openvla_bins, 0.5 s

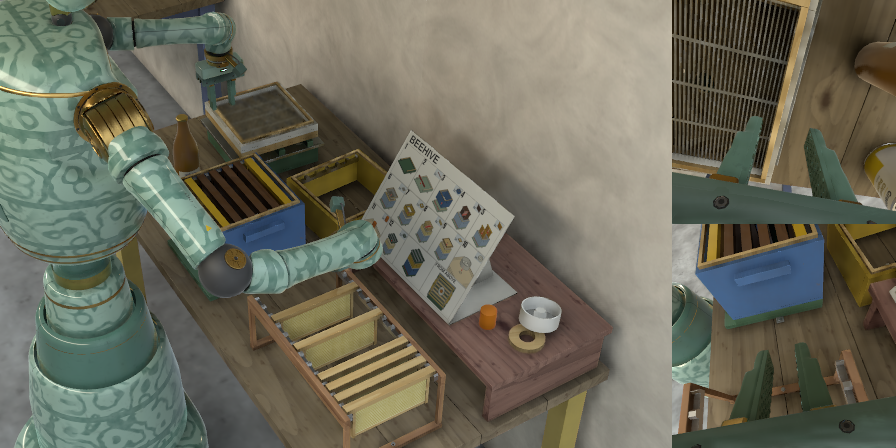R -40 55 2190, -40 8 92, 86 -32 40, 21. L -286 -307 2702, 0 77 64, -88 30 -37, 39. Base. Camera 1664, 0 -77 -64

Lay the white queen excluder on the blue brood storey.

128 128 128 128 128 128 49 129 154 149 128 128 128 91 128 128 128
